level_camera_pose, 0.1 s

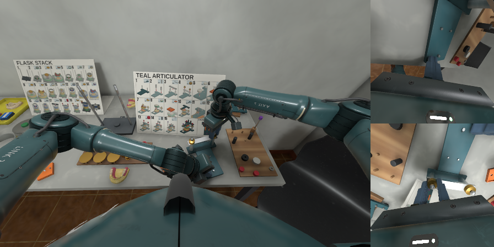R 123 448 361, 0 100 0, -75 0 -66, 23. L 87 504 215, 56 81 18, 77 -59 25, 0. Base. Head -2 47. Camera 533, 0 73 69, 100 0 0
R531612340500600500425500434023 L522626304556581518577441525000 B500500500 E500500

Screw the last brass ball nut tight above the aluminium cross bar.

R530613340500600500402500479000 L522627304556581518577441525000
